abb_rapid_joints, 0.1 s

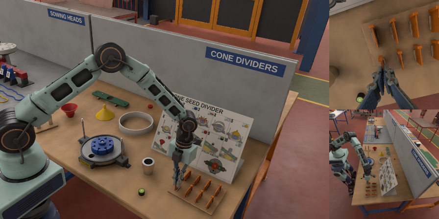R joints 27 53 -21 88 17 47 -53, 422 -364 906, -10 0 -99, 0 -100 0, 2. Torso joints 448. Base. Camera -275 -724 1714, 72 46 -52, 56 -83 5
MoveAbsJ [26.8,52.5,-20.6,88.3,17.2,46.7,-52.6], vmax, fine, tool0;
g_MoveTo 1.8;
Set_torso [448.5];
Set_base [0.0,0.0,0.0];

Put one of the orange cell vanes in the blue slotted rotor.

MoveAbsJ [23.9,47.0,-21.6,94.4,15.3,46.4,-52.2], vmax, fine, tool0;
g_MoveTo 0.2;
Set_base [0.1,0.0,0.0];
